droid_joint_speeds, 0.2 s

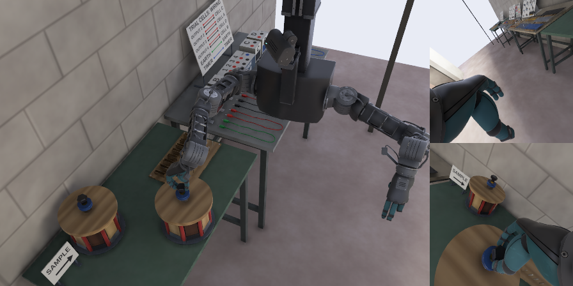R joints 108 11 -106 35 81 -108 106, 697 -256 243, 0 12 -99, -1 -99 -12, 34, tips 15 22 125, 23 70 126, 6 70 126, -10 42 56. L joints 66 70 -31 92 74 -92 9, 547 488 282, -3 2 -100, -100 4 3, 71, tips 15 -4 124, 24 -90 125, 6 -89 125, -10 -41 66. Torso joints 228. Base. Camera 1488 306 1434, -63 -32 -71, -39 92 -6

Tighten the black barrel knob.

[0.19, 0.41, -0.16, 0.81, 0.10, 0.42, -0.46, 0.48, 0.001, -0.039, 0.001, 0.000, 0.040, 0.001, 0.000, 0.034, 0.001, 0.000, -0.001, 0.015, -0.01, 0.00, 0.00, 0.01, 0.00, 0.01, 0.01, 0.27, 0.000, 0.000, 0.000, 0.000, 0.000, 0.000, 0.000, 0.000, 0.000, 0.000, 0.000, 0.000, 0.003, 0.000, 0.000, 0.00]
